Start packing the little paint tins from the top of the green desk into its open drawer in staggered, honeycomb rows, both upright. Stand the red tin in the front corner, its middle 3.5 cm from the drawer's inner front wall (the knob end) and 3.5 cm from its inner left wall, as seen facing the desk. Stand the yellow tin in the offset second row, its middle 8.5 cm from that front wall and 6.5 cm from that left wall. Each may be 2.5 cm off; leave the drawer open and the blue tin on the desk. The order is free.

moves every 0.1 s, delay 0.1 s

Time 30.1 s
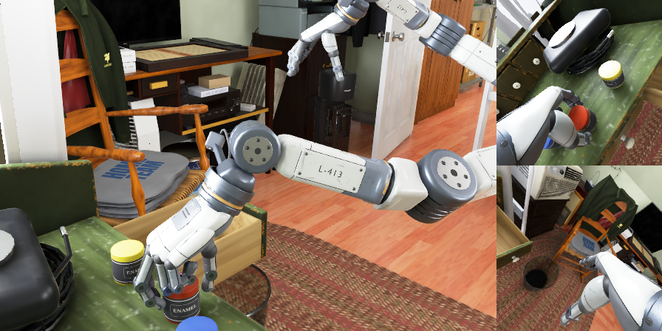C521 R537550528500600500413500549096t515488623i521606624m504606625r487607622l472604602e613531545 L478597384504600502592495539052t515487625i524418626m506422625r490460566l479462560e563564402

Lt500496500i500505500m500505500
Lt500496500i500506500m500505500
Lt500496500i500506500m500505500
Lt500500499i500506500m501500500
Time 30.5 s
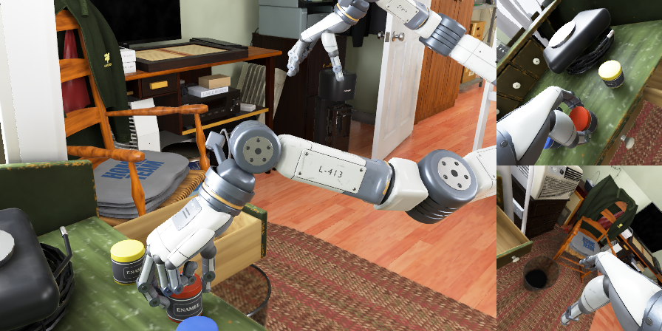C521 R537550528500600500413500549096t515488623i521606624m504606625r487607622l472604602e613531545 L478597384504600502592495539043t515483625i524425626m506427626r490460566l478461560e563564402

Li500507500
Lt500491499i499504499m500504499r500500499l501500499
Lt501482497i499506498m499508497r500500497l501500497
L500498500t502475495i499508497m499511496
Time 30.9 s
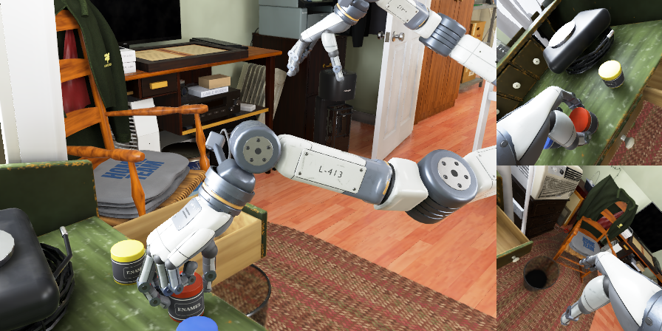C521 R537550528500600500413500549096t515488623i521606624m504606625r487607622l472604602e613531545 L478597384504600502592495539040t515483624i524427626m506428625r490460565l479461559e563564402

L500489502500501500500t502478496i499510498m500510497r500500497
L501480506r500500497l501500498
L503479520500503500500l501500498
L506482535500505500500i499511498r500500497l500500498
